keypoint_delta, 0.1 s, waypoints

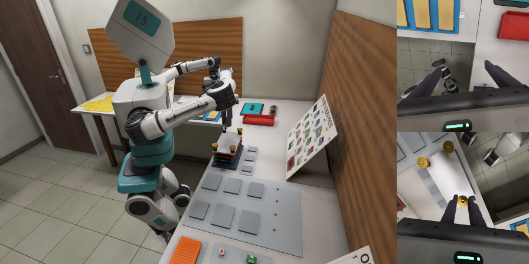R 99 540 1003, 0 100 -1, -58 1 82, 28. L 63 536 1261, 0 100 0, 99 0 -13, 122. Base. Camera 1516, -5 50 86, 100 9 0

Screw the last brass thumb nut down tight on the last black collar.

R487521538501500521502500484 L500500500500500500500501500 B500500500
